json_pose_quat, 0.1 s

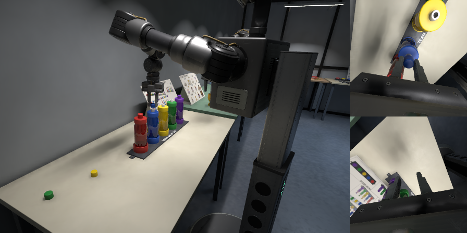R 428 -330 252, 0 0 -100, -100 9 0, 42. L 494 140 231, 0 0 -100, -87 -49 0, 27. Base. Camera -236 848 537, 59 -73 -34, -77 -64 4
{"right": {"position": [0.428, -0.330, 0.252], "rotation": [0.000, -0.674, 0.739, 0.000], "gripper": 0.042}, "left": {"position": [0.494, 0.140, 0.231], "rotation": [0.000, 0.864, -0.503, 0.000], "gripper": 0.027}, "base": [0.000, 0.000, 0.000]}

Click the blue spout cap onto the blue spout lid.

{"left": {"position": [0.495, 0.141, 0.221], "gripper": 0.016}}
